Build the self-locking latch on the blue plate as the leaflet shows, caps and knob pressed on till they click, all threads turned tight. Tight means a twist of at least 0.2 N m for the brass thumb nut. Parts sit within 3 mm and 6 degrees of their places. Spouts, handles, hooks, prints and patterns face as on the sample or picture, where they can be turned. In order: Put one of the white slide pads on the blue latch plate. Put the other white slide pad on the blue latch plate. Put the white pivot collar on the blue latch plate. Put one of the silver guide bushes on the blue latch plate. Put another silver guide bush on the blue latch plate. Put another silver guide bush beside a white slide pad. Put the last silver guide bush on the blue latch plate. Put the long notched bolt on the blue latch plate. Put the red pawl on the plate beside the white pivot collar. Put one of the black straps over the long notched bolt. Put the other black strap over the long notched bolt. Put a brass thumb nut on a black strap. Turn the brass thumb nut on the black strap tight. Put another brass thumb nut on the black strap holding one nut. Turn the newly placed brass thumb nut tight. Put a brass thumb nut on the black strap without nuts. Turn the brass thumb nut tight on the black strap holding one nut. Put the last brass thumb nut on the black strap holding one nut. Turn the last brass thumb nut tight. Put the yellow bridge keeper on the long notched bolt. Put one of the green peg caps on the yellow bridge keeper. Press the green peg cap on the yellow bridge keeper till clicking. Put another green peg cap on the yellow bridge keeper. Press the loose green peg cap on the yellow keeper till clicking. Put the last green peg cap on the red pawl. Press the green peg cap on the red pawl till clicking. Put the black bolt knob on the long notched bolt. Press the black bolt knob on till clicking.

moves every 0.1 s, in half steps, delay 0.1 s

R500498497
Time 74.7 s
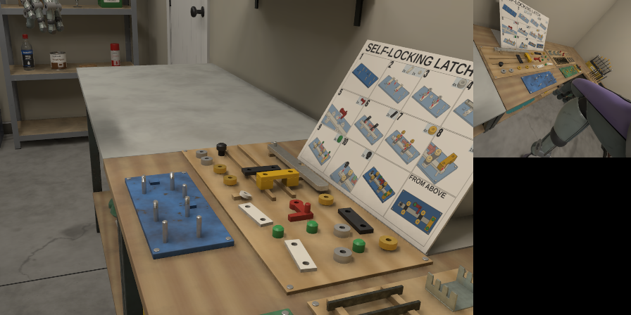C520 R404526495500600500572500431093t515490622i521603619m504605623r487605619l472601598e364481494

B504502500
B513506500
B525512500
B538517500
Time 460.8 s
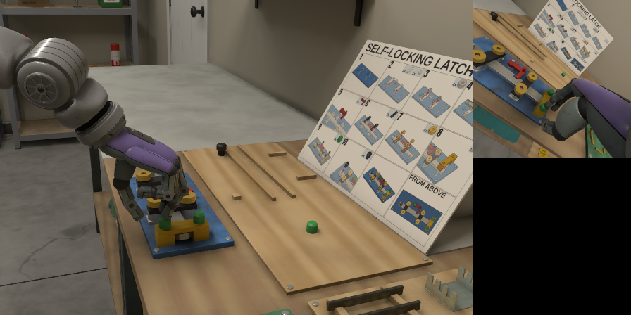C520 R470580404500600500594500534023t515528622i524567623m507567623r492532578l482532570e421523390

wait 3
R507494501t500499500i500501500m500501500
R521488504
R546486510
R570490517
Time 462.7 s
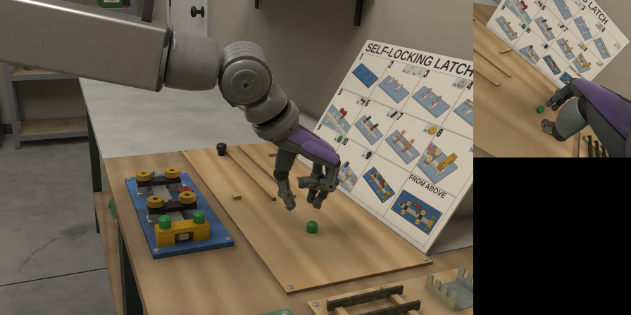C520 R526581418499600500594501534025t515527622i524568623m507568623r492532578l482532570e476525402

hold
R497498500
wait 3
R506504506
R514514511
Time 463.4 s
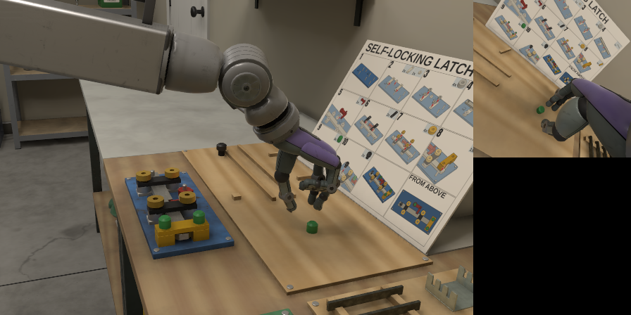C520 R526581418500600500594500534025t515527622i524568623m507568623r492532578l482532570e476526402

R520532516
R520546516
R512544511
R504534504t500503500i500497500m499497500
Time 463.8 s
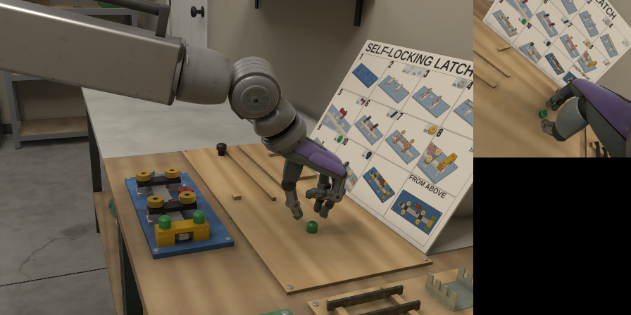C520 R530588421500600500594500534025t515527622i524568623m507568623r492532578l482532570e481533405

R499518499t500506500i500494500m499494500
R499508499i500494499m500494499
Rt500506500i499494499m500494500
Rt500505499m500494499
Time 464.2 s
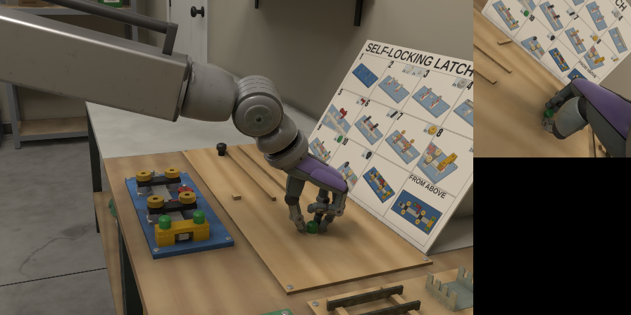C520 R530592421500600500594500534016t515532622i524563623m506563623r492532578l482532570e481536405

R497498500t500502500m500495500
Rt500502499i500502500m500499499
Rt500507497i499500500m500497498r500499498l501500499
Rt501511495i499498499m500495497r500499496l501499496
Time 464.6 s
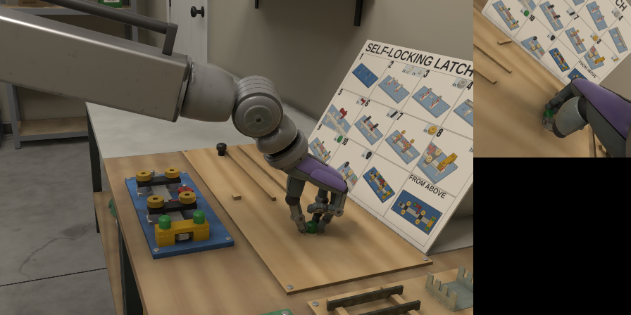C520 R530592421500600500594500534013t515533623i524561622m506561623r492532578l482532570e481536405

Rt501513495i499496499m500493497l502499496
Rt501511496i500495499r500499496l502499496
Rt500510497m499492497r500499496l502500496
Rr500499496l501499496
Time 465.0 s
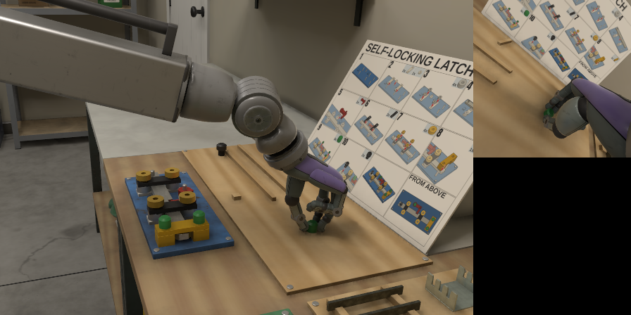C520 R530592421500600500594500534011t516535621i523561622m507561623r492531575l483531566e481536405

Rr500499496l501499496
Rm500493497r500499496l500499496
hold
Rr500499496l500500497
Rr500499496
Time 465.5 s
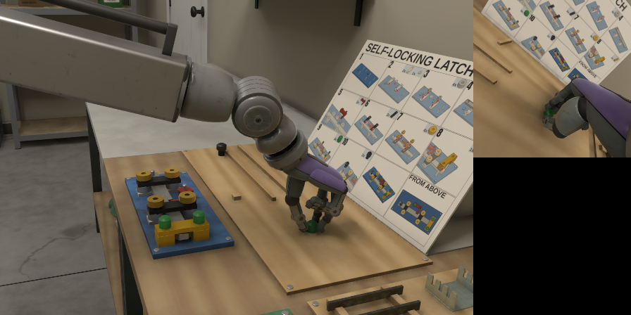C520 R530592421500600500594500534010t516535622i524560622m506560623r492529569l483530560e481536405

hold
R499496499r500500496l500501499
R499488499
R497474500
R494454503
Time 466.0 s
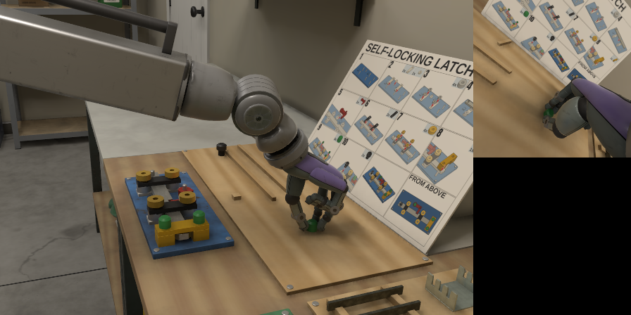C520 R530591421500600500594500534010t516535622i524560622m506560623r492529565l483531557e481535405

R486438506
R462434517
R436444530
R411462542
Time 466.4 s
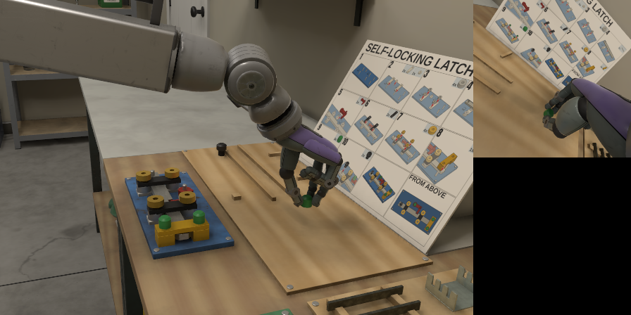C520 R524579424500600500594500534010t516535622i524560622m506560623r492529565l483531557e474524407

R401482546
R397492548
R395498549
R394498551
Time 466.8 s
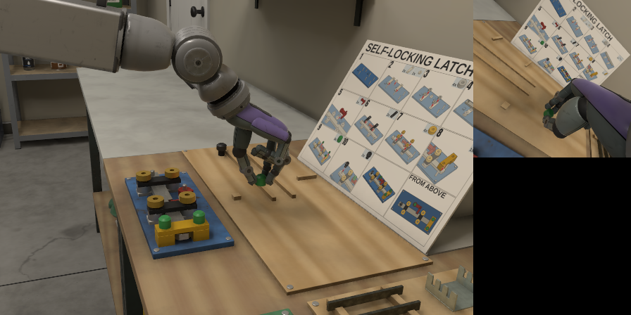C520 R505577433501600500594500534010t516535622i524560622m506560623r492529565l483531557e455522415

R394500551
R398502549
R404506546
R422514536
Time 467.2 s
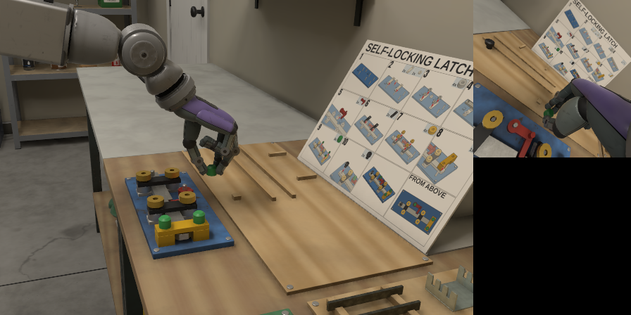C520 R485578443501600500594500534010t516535622i524560622m506560623r492529565l483531557e436522423

R443522525
R468526514
R486524506
R497514500
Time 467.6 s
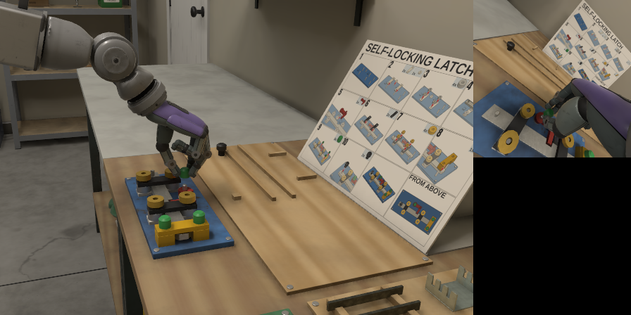C520 R477582447500600500594500534010t516535622i524560622m506560623r492529565l483531557e429526425

hold
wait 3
R500502497t499510497r500500498
R500506497
R500510497
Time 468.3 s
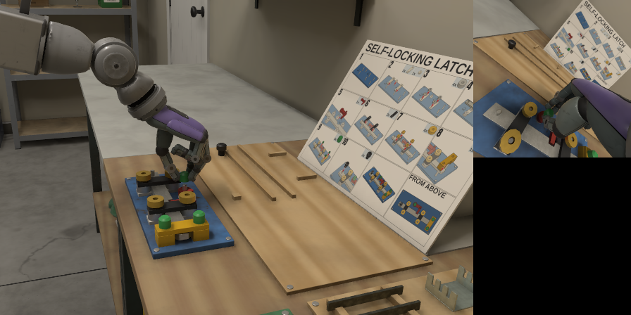C520 R477583447500600500594500534010t515535622i524560622m506560623r492529565l483531557e429526425

R499510499
R499512499
R499512499
R499508499
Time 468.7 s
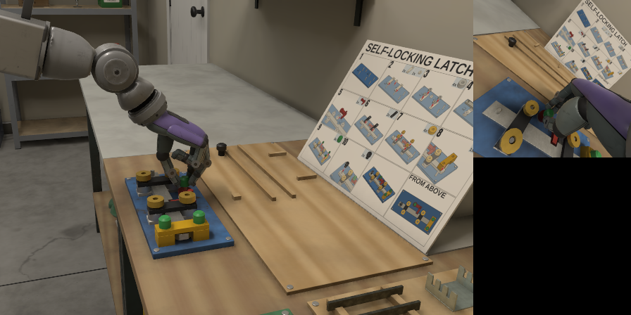C520 R477586447500600500594500534010t515535622i524560622m506560623r492529564l483531557e429528425

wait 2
Rt500508497i499497499m500495498
Rt500503499i500499500m500498499r500500499
R499496499t500499500i500501500m500501500r500500501
R499494499r499500500
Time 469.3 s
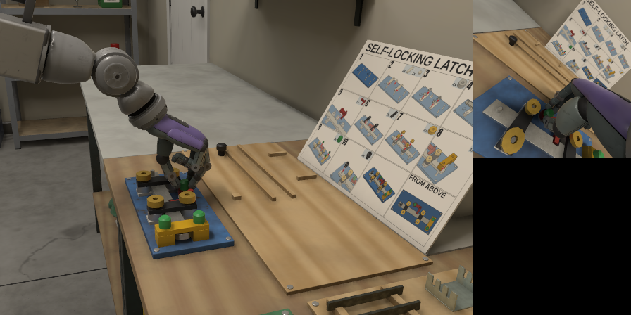C520 R477587447500600500594500534011t515534622i524560622m507561623r492529564l483531557e429529425

Rt500499500i500501500m500501500r500500499
R499494499t500499500i500501500r500500499
R500488497t500497500i500503500m500503500
R498480496t500495500i500505500m500504500r500500503l500500503
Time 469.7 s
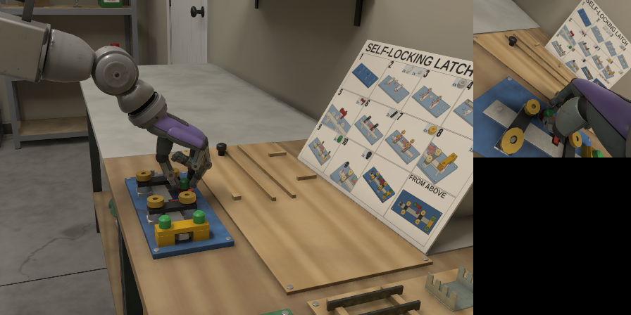C520 R477586447500600500594500534014t515533622i524562623m507562623r492529564l483531557e429529425

R491478492t500496500i500504500r500499505l500500504
R484480485r499502509l500500509
R481488482r499502507
R483494483r499501504l500501508
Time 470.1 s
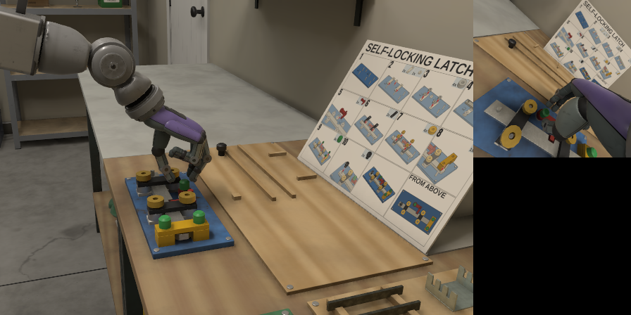C520 R475582445500600500594500534023t515528622i524566623m507566623r492529571l483531563e427525423

R488498489r500501503l500501506
Rr500501503
hold
Rr499501501l500501502
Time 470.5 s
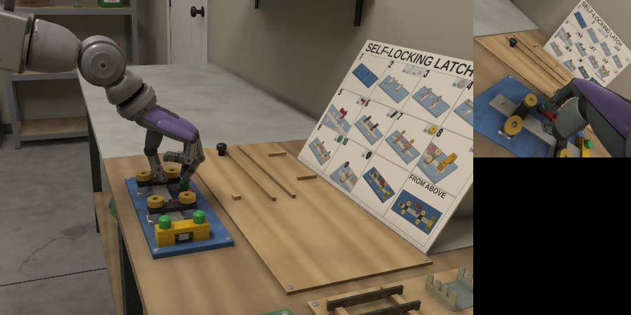C520 R473582443500600500594500534023t515528622i524566623m507566623r492531576l482531569e425525422

hold
hold
R499504499
R500508497
R500512497
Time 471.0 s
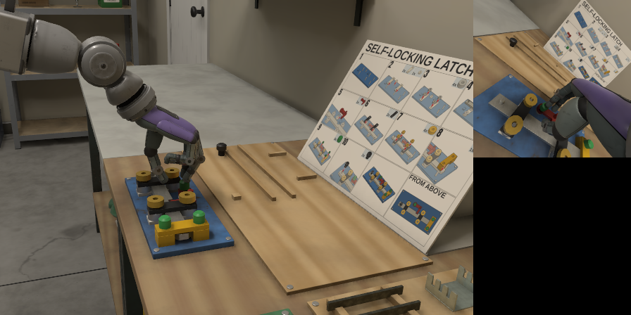C520 R473583443500600500594500534023t515528622i524566623m507566623r491532578l482532570e426526422

R499512499
R497516497
R497522497
R497526497
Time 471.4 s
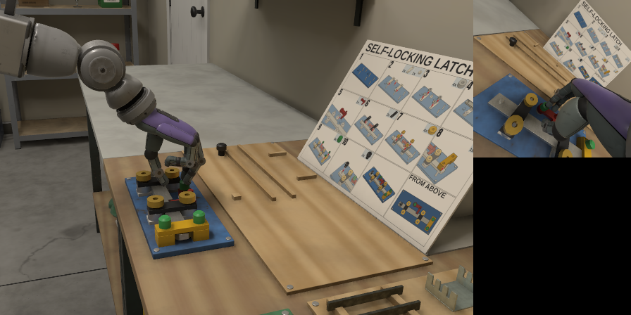C520 R474584443501600501594499534023t515528622i524566623m507566623r491532578l482532570e426527422

R497528497
R496530496
hold
R496520496i500501501
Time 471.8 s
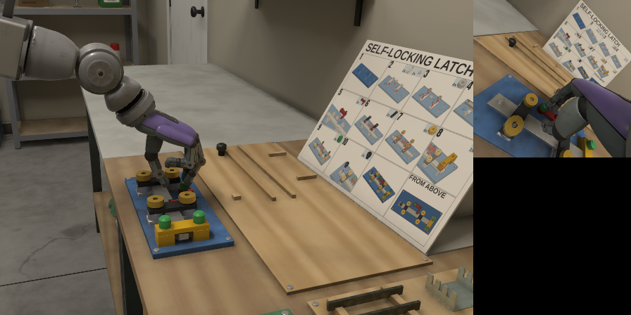C520 R474584443503600502594497534023t515528622i524566623m507566623r491532578l482532570e425528422

R497508497
R497498497
R499488499
R499486499
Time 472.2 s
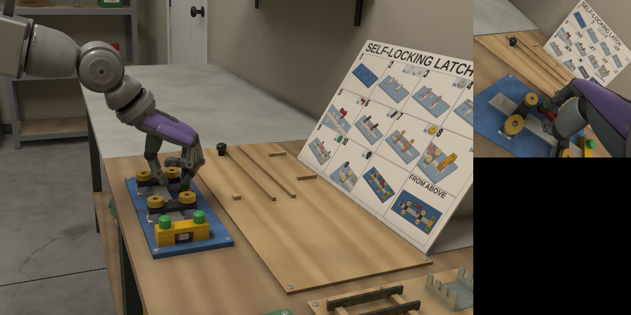C520 R473584443501600501594499534023t515528622i524567623m507566623r491532578l482532570e425527421

Ri500499500
hold
hold
hold
R499490501t500498500i500502500m500502500
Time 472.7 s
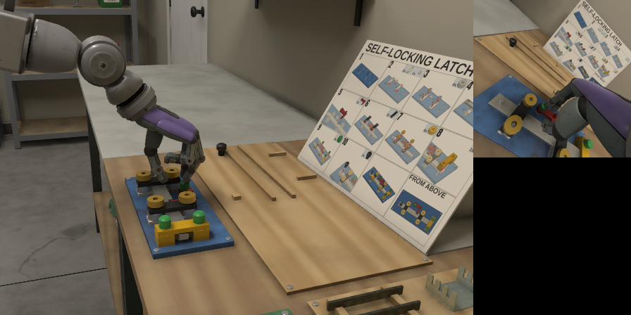C520 R473582443500600500594500534023t515528622i524566623m507566623r491532578l482532570e426525422

R502482510t500496500i500504500m500504500
R506476531i500504500
R511478555i500503500
R518484580i500501499
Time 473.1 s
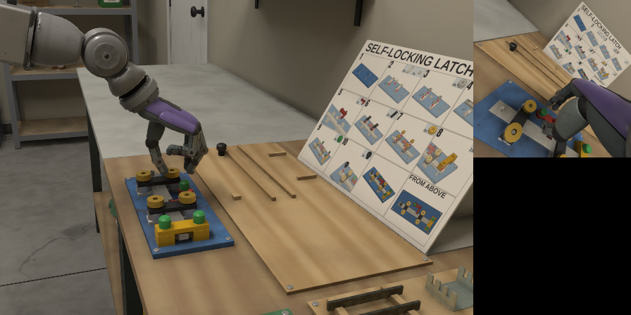C520 R475579449500600500594500534030t515525622i524570624m507570623r491532578l482532570e427522427

R524490597
R525496607
R525498610
R524498608
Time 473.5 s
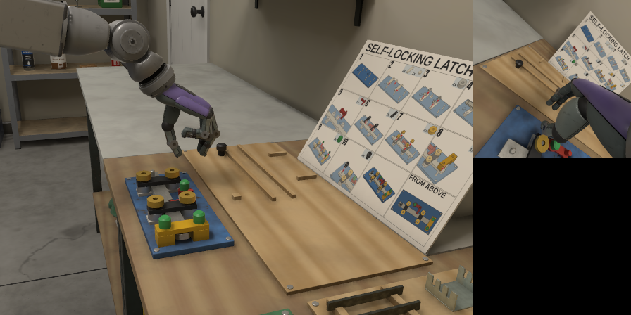C520 R479578466500600499594501534031t515524622i524570623m507570623r491532578l482532570e431522439

R525498610
R524498608501502499500
R524500605
R521502591
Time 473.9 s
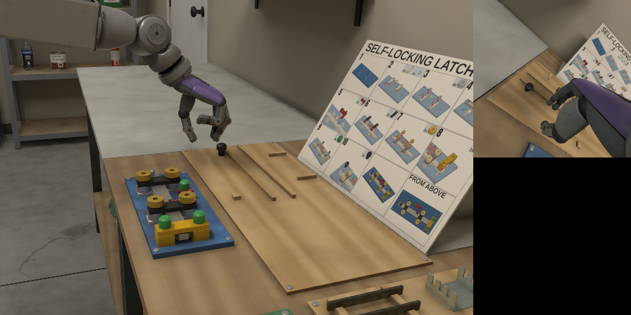C520 R485578490500600499594500533031t515524622i524570623m507570623r491532578l482532570e439522463

R518504577
R511506552
R506506531
R502504513
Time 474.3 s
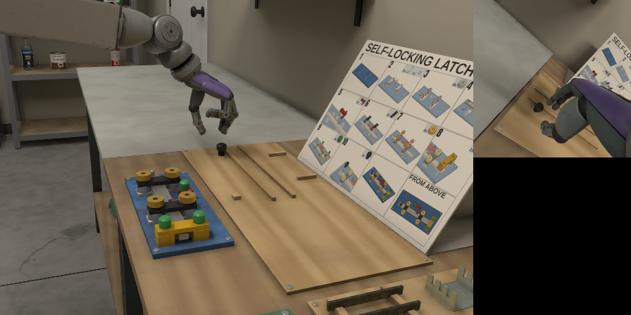C520 R487579502500600499594500533031t515524622i524570623m507570623r491532578l482532570e442523473

hold
hold
R500498497
hold
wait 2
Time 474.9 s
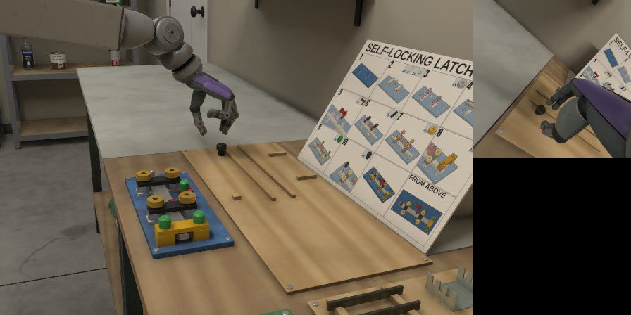C520 R488579503500600500594500534031t515524622i524570623m507570623r491532578l482532570e443524475

R507506504
R514514511
R520532514
R520546514500498500500
R514546508
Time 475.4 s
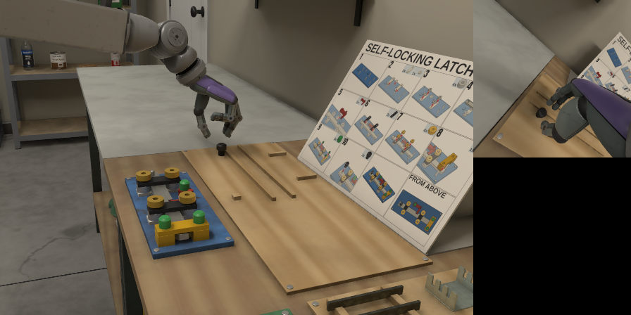C520 R490582505500600500594500534031t515524622i524570623m507570623r491532578l482532570e445527477

R506534503t500502500m500497500
R499518499t500506500i500497500m500494500
R499508499t500509500i500493500m500491500
Rt500511500i500490500m500494500
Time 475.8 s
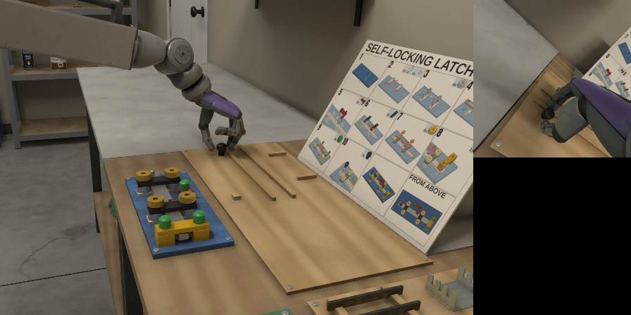C520 R492590506500600500594500534025t515528622i524569623m507566623r491532578l482532570e447534478

Rt500505500i500490499m500494500
Rt500502499i500502500m499497499
Rt501507496i499501499m499495497r500499496l501500498
Rt501509496l502499496
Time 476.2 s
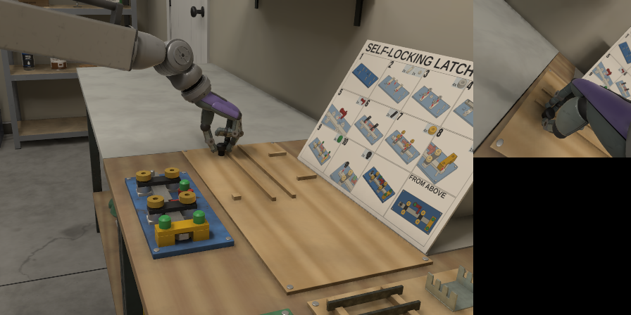C520 R492590506500600500594500534017t515530623i524563623m507563624r491532578l482532570e447534478

Rt501511497i499497500m500493498
Rt500509498i500496500m500492498r500499496l502499496
Ri500495499r500499496l501499496
Rr500499496
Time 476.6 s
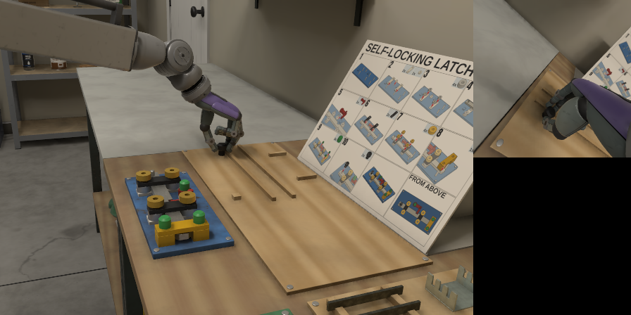C520 R492590506500600500594500534016t515532622i524564623m506563624r491530574l483531565e447534478

R499492499i499497499r500499496l501500496
R499482499r500499496l501500497
R497462494
R496440490r500499496l500500498
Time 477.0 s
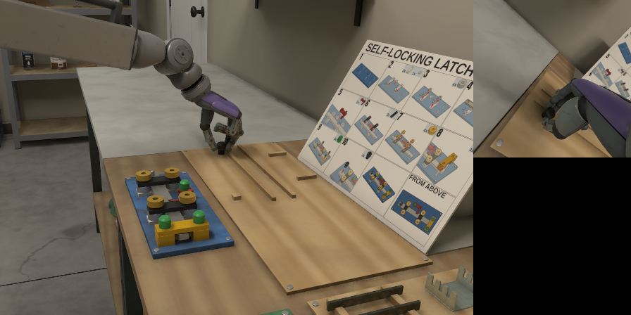C520 R492589506500600500594500534016t515532622i523564622m506562624r491529571l483530561e447533478

R481432471
R462438444t499509497r500500496l500501498
R444456419
R434476404t499510496r500500497
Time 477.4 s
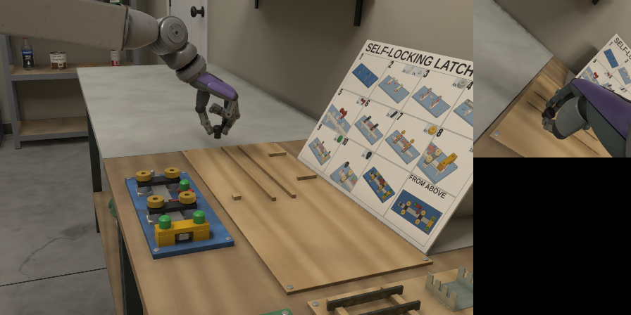C520 R488578501500600500594500534016t515532622i523564622m506562624r491528567l483530558e443523473

R430490400t500512496i500496499m500492497r500500497
R428498399t500513496r500500497l501500500
R430500400t500512496m500491496
R431504401
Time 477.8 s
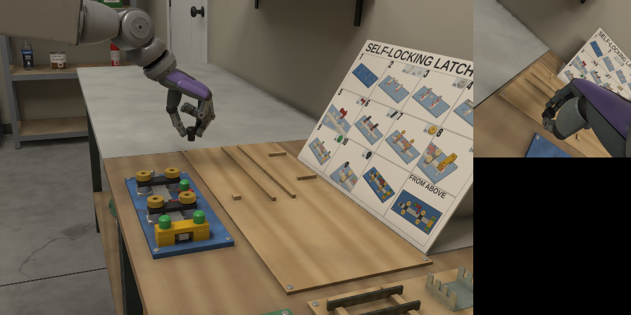C520 R474575480501600500594499534016t515532622i524563622m506563624r492529565l483531557e426520450

R437510410
R449518426
R465524450
R482526475
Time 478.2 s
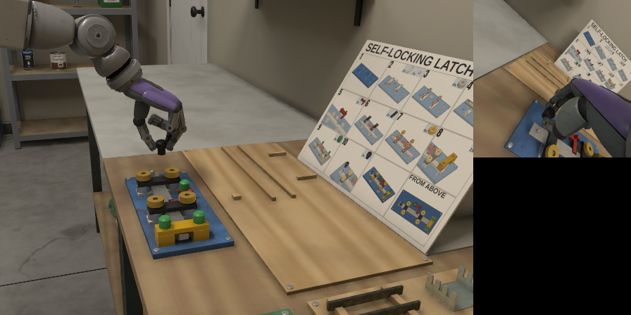C520 R463577465501600500594499534015t515532622i524563622m507562623r492529565l483531557e417521439

R494520492
hold
hold
hold
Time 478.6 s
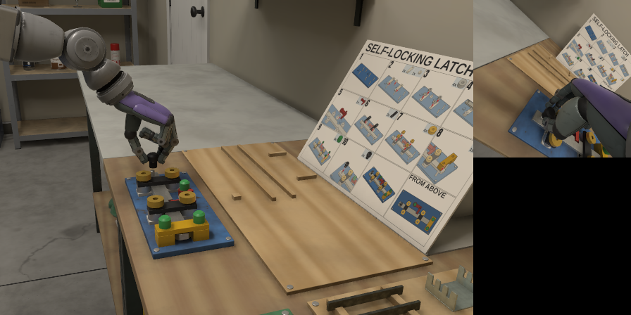C520 R461581462500600500594500534015t515532622i524563622m507562623r492529565l483531557e414524437

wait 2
R499502499
R497504497
R497506497
R497504497
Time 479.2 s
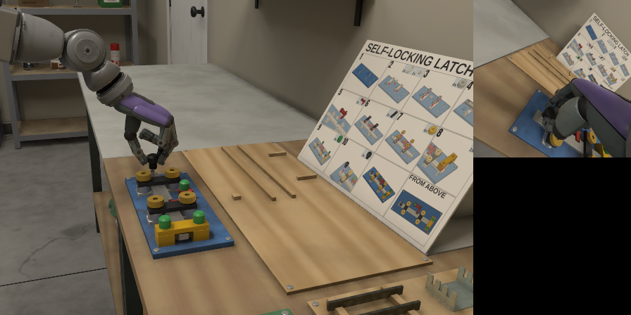C520 R461582462500600500594500534015t515532622i524563622m507562623r492529565l483531557e414524437

R499506499
R499510499501500501500
R499514499
R499514499
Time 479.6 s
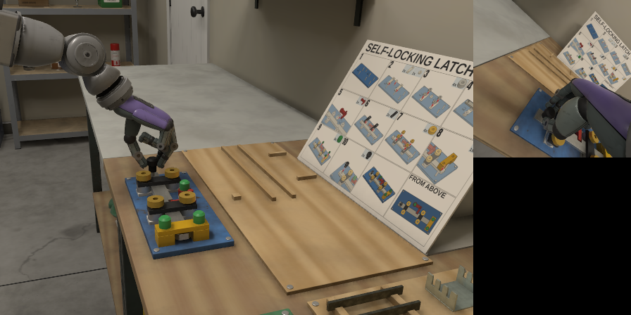C520 R460584462500600500594500534015t515532622i524563622m507562623r492529565l483531557e415526436

R499508499
hold
hold
R501500499
R504500498
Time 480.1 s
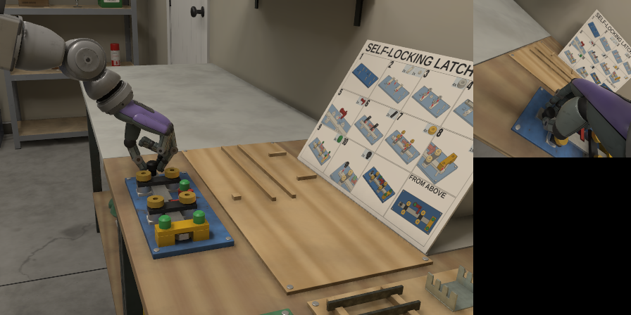C520 R460585462500600500594500534015t515532622i524563622m507562623r492529565l483531557e415527436

hold
hold
hold
hold
R500498497t500510497m500493498
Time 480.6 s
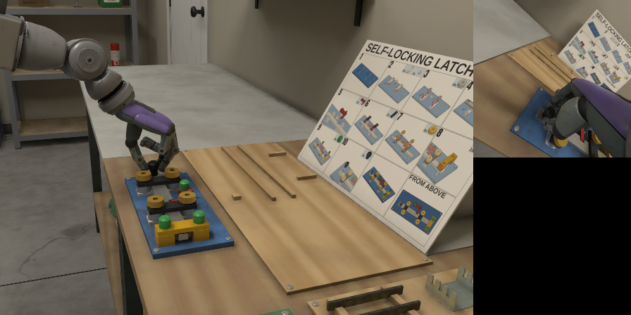C520 R461585462500600500594500534015t515532622i524563622m507562623r492529565l483531557e415527437

R500496497t500504499i500499500m500497499r500500499
Rt500499500i500501500m500501500r500500501l500500501
R499496499r499500500l499500500
R499496499t500499500i500501500r500500499l500500499
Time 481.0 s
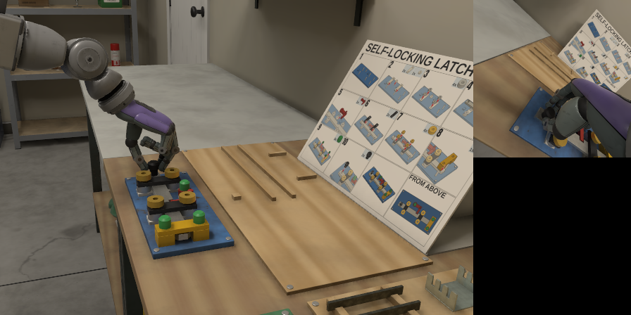C520 R461585462500600500594500534017t515531622i524564622m507563624r492529565l483531557e415527436

R499492499i500501500m500501500r500500499l501500500
R499484499t500498500i500503500m500503500l501500500
R497476497t500496499i500503500m500504499
R491476492i500503500r500500501l500500501
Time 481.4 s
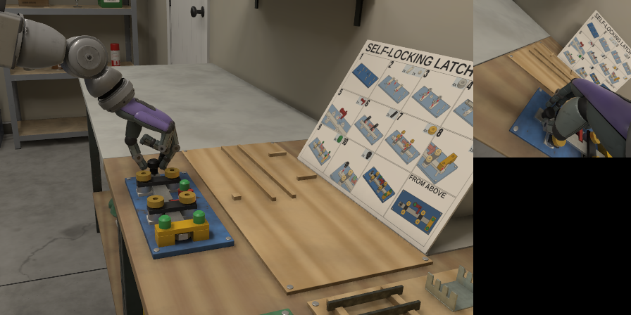C520 R461583462500600500594500534020t515530622i524565622m507565624r492529565l483531556e415526436

R484478485t500498500m500503500r500501505l500500506
R478486479i500502500r500501506l500499508
R478492479i500501500m500501500l500500506
R486498486i500500501r500501503l500500506
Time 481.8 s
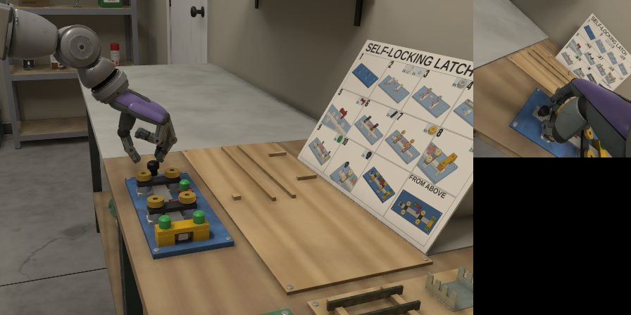C520 R458580459500600500594500534027t515526622i524569622m507569623r492529570l483530562e411523433

Rr500501503l500502507
Rl500502507
Rr499501503
Rr499501503
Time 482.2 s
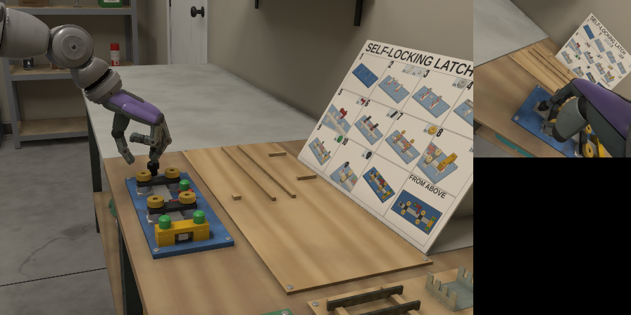C520 R457580458500600500594500534027t515526622i524568623m507569623r492531575l482532569e411523433

hold
Rr500500502
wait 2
R499504499
R499508499
R499512499
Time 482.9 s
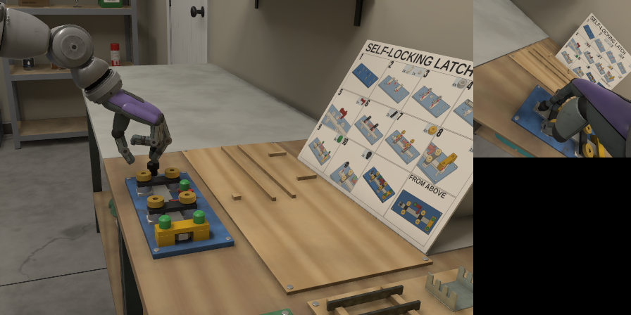C520 R457580458500600500594500534027t515526622i524568623m507569623r491531579l482532570e411523433

R500514497
R500518497
R499522499i500501499
R497526497499500501500
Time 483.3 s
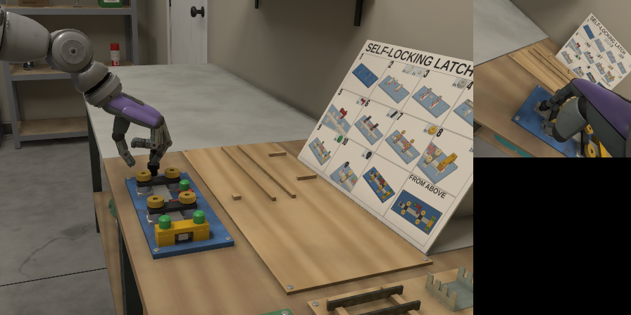C520 R457581458501600501594499534027t515526622i524568623m507569623r491531579l482532570e411524433

R497530497
Ri500502500
hold
R497518497i500503501
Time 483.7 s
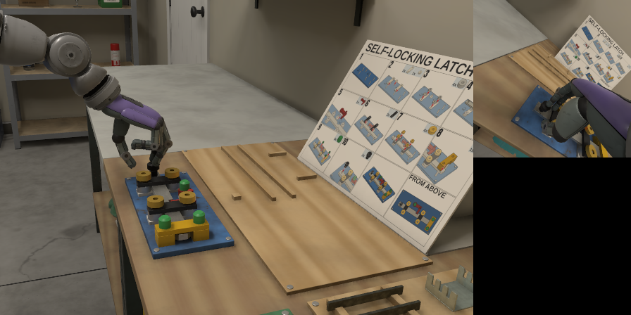C520 R457581458503600503594496534026t515526622i524567622m507569623r491531579l482532570e410525432

R497508497494500506500
R497496497
R498488496i500503501
R500486497i500502501
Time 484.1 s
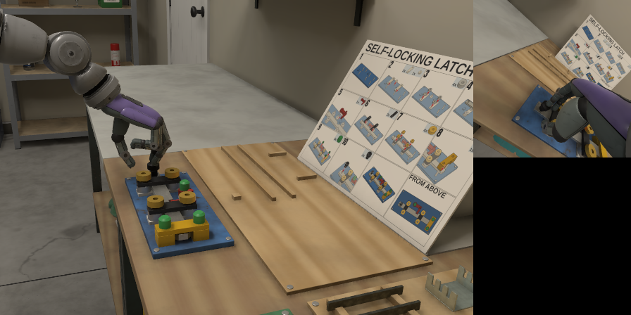C520 R457581458502600501594498534027t515526622i524569622m507569623r491531579l482532570e410524433

Ri500499500
hold
hold
hold
